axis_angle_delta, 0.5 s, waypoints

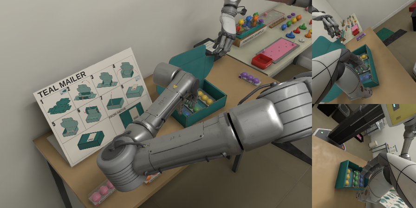R 646 -146 210, 18 38 -91, -90 43 0, 45, tips 14 20 134, 25 81 136, 7 82 135, -12 81 131. L 500 137 132, 1 1 -100, -27 96 1, 50, tips 13 -18 134, 25 -84 136, 7 -84 135, -11 -84 131. Base. Camera -121 698 916, 61 -41 -68, -56 -83 0

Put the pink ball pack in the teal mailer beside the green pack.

right position: 0.0 0.1 0.0; rotation: -0.97 -0.24 -0.08 0.1; gripper: 4.5; thumb: 0.0 0.1 0.0; index: 0.0 0.0 0.0; middle: 0.0 0.0 0.0; ring: 0.0 0.0 0.0
left position: -6.8 11.2 0.8; rotation: 0.00 0.02 1.00 16.6; gripper: 4.9; thumb: 0.0 0.0 0.0; index: 0.0 0.1 0.0; middle: 0.0 0.0 0.0; ring: 0.0 0.0 0.0
